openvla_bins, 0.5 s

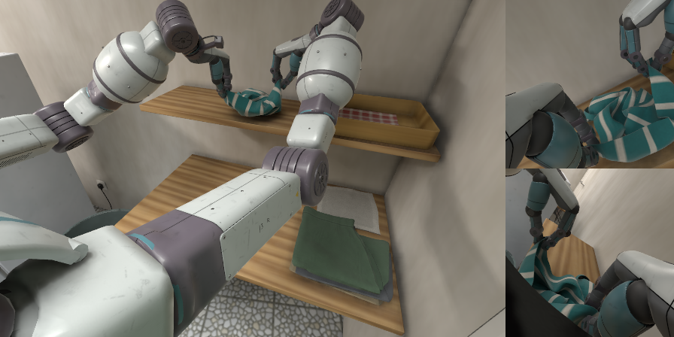R 99 -288 804, -13 68 73, -78 -52 35, 0, tips 21 52 151, 29 69 154, 6 67 152. L -95 -252 781, 13 71 69, -28 70 -66, 0, tips 21 -52 152, 30 -68 155, 5 -65 153. Base. Camera 1504, 2 -82 -57

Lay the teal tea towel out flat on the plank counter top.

114 122 97 140 163 175 0 128 128 128 128 128 128 128 128 128 102 104 116 144 134 123 1 128 128 128 128 128 128 128 128 128 128 128 128
